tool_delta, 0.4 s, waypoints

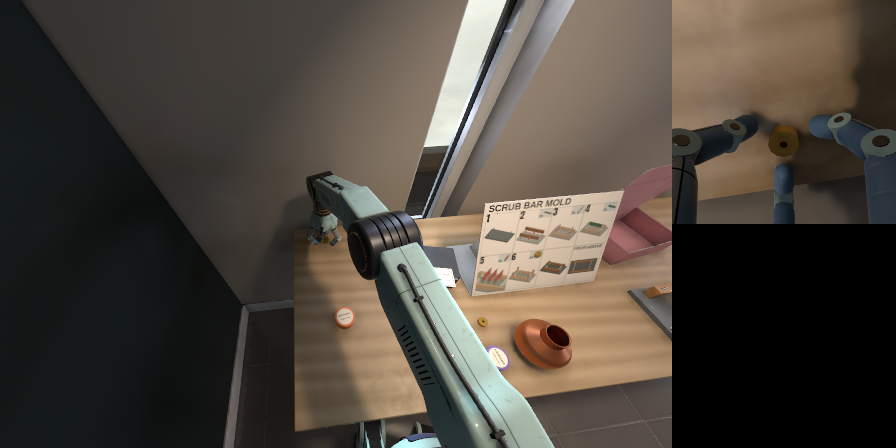R -40 728 544, 1 100 0, -81 1 59, 49, tips 0 -33 147, 28 16 147, -28 16 147. Base. Head 8 50. Camera 746, 0 77 64, 100 0 0

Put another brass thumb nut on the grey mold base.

R500500503500500500500t500500500i501500500m500500500 B500500500
